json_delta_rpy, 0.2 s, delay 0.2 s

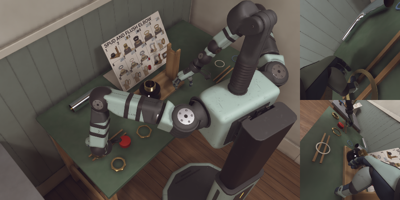R 417 -58 876, -1 0 -100, 34 94 0, 68, tips 13 -1 104, 20 79 106, 5 79 105, -8 34 55. L 369 484 790, 12 3 -99, -96 -25 -13, 9, tips 14 -24 91, 15 -55 92, 6 -37 62, -8 -34 55. Base. Camera -351 591 2013, 54 -31 -79, -50 -86 0

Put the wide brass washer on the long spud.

{"left": {"position": {"x": 4.5, "y": 1.2, "z": -0.5}}}
